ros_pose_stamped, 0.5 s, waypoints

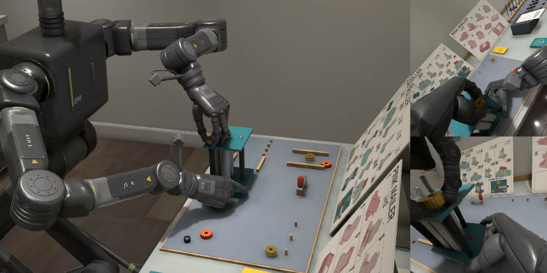R 490 -47 26, -1 76 -64, 100 1 0, 67, tips 15 -8 124, 16 102 125, 6 45 63, -10 43 56, -22 42 51. L 456 -42 168, 0 1 -100, -92 40 0, 18, tips 17 -32 124, 23 -65 125, 6 -64 125, -10 -40 63, -21 -39 56. Base. Camera 896 -1253 821, -31 84 -45, 94 32 -6
right_pose: {position: {x: 0.4901, y: -0.0474, z: 0.0260}, orientation: {x: -0.637, y: -0.645, z: -0.297, w: 0.299}}
right_gripper: {position: 0.0666}
right_thumb: {thumb_x: 0.0154, thumb_y: -0.0082, thumb_z: 0.1240}
right_index: {index_x: 0.0156, index_y: 0.1018, index_z: 0.1247}
right_middle: {middle_x: 0.0062, middle_y: 0.0451, middle_z: 0.0628}
right_ring: {ring_x: -0.0098, ring_y: 0.0426, ring_z: 0.0558}
right_little: {little_x: -0.0218, little_y: 0.0421, little_z: 0.0507}
left_pose: {position: {x: 0.4555, y: -0.0422, z: 0.1683}, orientation: {x: -0.547, y: 0.837, z: 0.004, w: 0.003}}
left_gripper: {position: 0.0178}
left_thumb: {thumb_x: 0.0169, thumb_y: -0.0317, thumb_z: 0.1241}
left_index: {index_x: 0.0235, index_y: -0.0646, index_z: 0.1249}
left_middle: {middle_x: 0.0061, middle_y: -0.0643, middle_z: 0.1246}
left_ring: {ring_x: -0.0102, ring_y: -0.0402, ring_z: 0.0630}
left_little: {little_x: -0.0208, little_y: -0.0393, little_z: 0.0564}
base: {forward: 0.0000, left: 0.0000, turn_left: 0.000}

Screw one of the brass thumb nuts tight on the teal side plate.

right_pose: {position: {x: 0.4901, y: -0.0473, z: 0.0254}, orientation: {x: -0.637, y: -0.645, z: -0.297, w: 0.300}}
right_gripper: {position: 0.0520}
right_thumb: {thumb_x: 0.0148, thumb_y: 0.0179, thumb_z: 0.1270}
right_index: {index_x: 0.0160, index_y: 0.0767, index_z: 0.1284}
right_middle: {middle_x: 0.0063, middle_y: 0.0443, middle_z: 0.0635}
right_ring: {ring_x: -0.0100, ring_y: 0.0429, ring_z: 0.0558}
right_little: {little_x: -0.0211, little_y: 0.0413, little_z: 0.0512}
left_pose: {position: {x: 0.4569, y: -0.0422, z: 0.1681}, orientation: {x: -0.069, y: 0.998, z: 0.000, w: 0.000}}
left_gripper: {position: 0.0028}
left_thumb: {thumb_x: 0.0156, thumb_y: -0.0437, thumb_z: 0.1210}
left_index: {index_x: 0.0224, index_y: -0.0578, index_z: 0.1231}
left_middle: {middle_x: 0.0065, middle_y: -0.0601, middle_z: 0.1232}
left_ring: {ring_x: -0.0101, ring_y: -0.0411, ring_z: 0.0576}
left_little: {little_x: -0.0211, little_y: -0.0404, little_z: 0.0525}
base: {forward: 0.0001, left: -0.0001, turn_left: 0.000}
